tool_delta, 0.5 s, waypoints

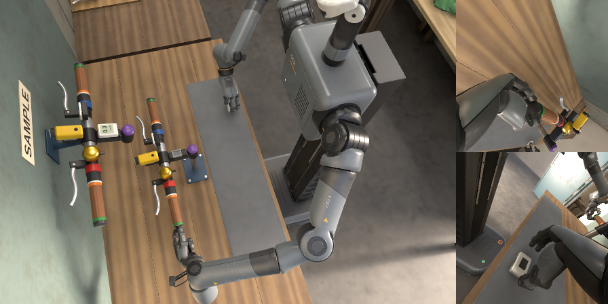R 58 1301 832, -1 100 0, 25 0 -97, 66, tips 17 6 123, 27 88 125, 6 88 125, -13 40 66. L -127 1189 233, -25 -5 97, 27 -96 2, 26, tips 17 -25 123, 25 -68 124, 6 -68 125, -14 -43 57. Base. Camera 2210, 3 91 41, 100 -3 0

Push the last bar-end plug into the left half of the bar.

R500500500500500500501t500500500i500500500r500500500 L498498506501501499485t501492498i500505499m500504499r500500500 B500500500
